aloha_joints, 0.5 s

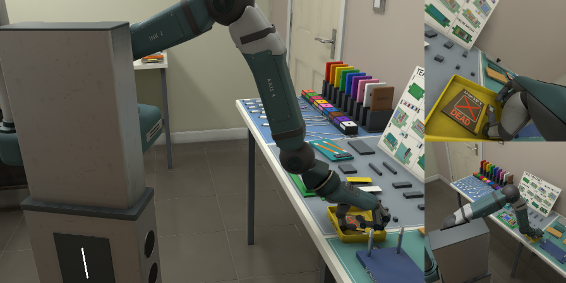R joints 97 57 104 -31 4, 6 -608 13, 2 -22 -97, -17 -96 22, 16, tips 17 25 107, 17 69 108, 6 43 74. Torso joints 678. Base. Camera -832 -452 573, 90 20 -38, 21 -98 -3
[1.687, 0.994, 1.824, -0.542, 0.075, 0.17, 0.017, 0.025, 0.107, 0.017, 0.069, 0.108, 0.006, 0.043, 0.074, 0.678, 0.000, 0.000, 0.000]

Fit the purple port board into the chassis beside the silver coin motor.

[1.681, 0.878, 1.879, -0.445, 0.075, 0.17, 0.017, 0.025, 0.107, 0.017, 0.068, 0.108, 0.006, 0.043, 0.073, 0.678, 0.000, 0.000, 0.000]
